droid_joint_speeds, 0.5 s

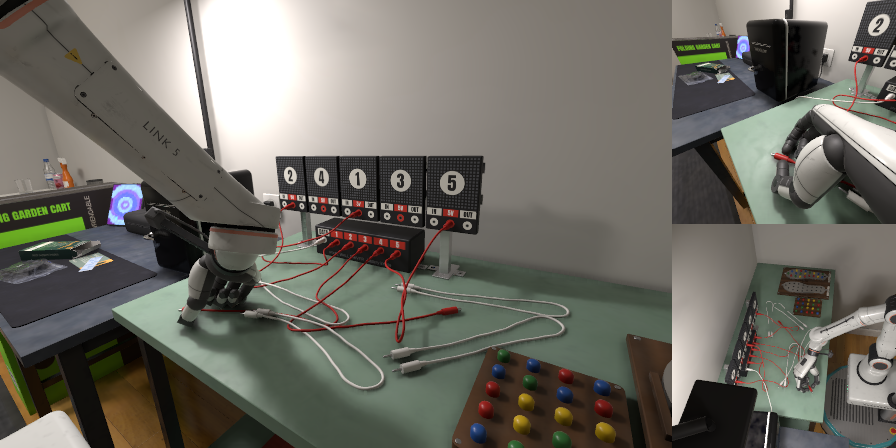R joints 5 -1 141 -97 -62 116, 392 170 779, -34 44 -83, 79 61 1, 2, tips 24 49 154, 26 84 157, 9 62 105, -14 57 94, -31 56 84. Torso joints 328. Base. Camera 125 -385 1097, 77 58 -28, 59 -81 -6

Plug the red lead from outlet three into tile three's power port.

[0.00, 0.00, 0.00, 0.00, 0.00, 0.00, 1.00, 0.000, 0.009, 0.001, 0.000, -0.011, 0.000, 0.000, 0.000, 0.000, 0.000, 0.000, 0.000, 0.000, 0.000, 0.000, 0.000, 0.000, 0.000, 0.000]
